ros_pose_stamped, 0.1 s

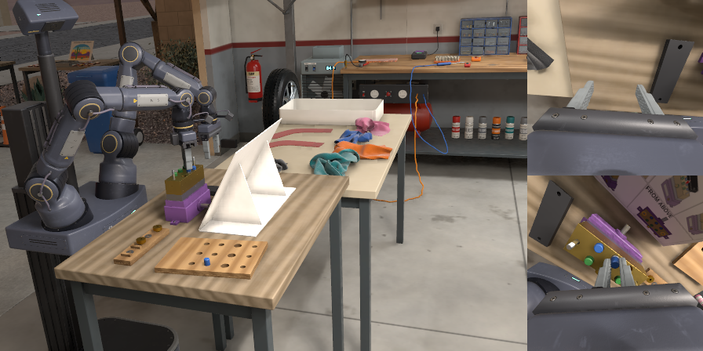R 432 43 171, 0 0 -100, 70 -71 0, 14. L 363 368 112, 0 0 -100, 0 -100 0, 74. Base. Camera 1300 -1497 723, -34 88 -33, 94 34 -6
right_pose: {position: {x: 0.4323, y: 0.0433, z: 0.1711}, orientation: {x: 0.925, y: 0.380, z: -0.001, w: 0.002}}
right_gripper: {position: 0.0141}
left_pose: {position: {x: 0.3628, y: 0.3682, z: 0.1116}, orientation: {x: -1.000, y: 0.000, z: -0.001, w: 0.000}}
left_gripper: {position: 0.0739}
base: {forward: 0.0000, left: 0.0000, turn_left: 0.000}

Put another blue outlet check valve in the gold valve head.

right_pose: {position: {x: 0.4321, y: 0.0436, z: 0.1655}, orientation: {x: 0.925, y: 0.381, z: -0.001, w: 0.001}}
right_gripper: {position: 0.0001}
base: {forward: 0.0000, left: -0.0002, turn_left: 0.000}
